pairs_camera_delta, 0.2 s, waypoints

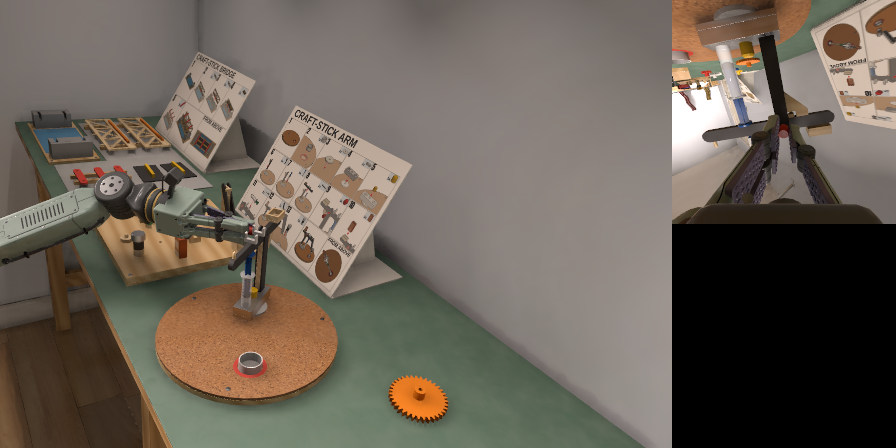R -165 8 911, 95 24 -19, 29 -54 79, 12. Base. Camera 560, 13 -89 -44

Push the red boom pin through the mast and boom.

position x=+7 y=+2 z=-1 grip=-5 | base forward=+0 left=+0 turn_left=+0.0
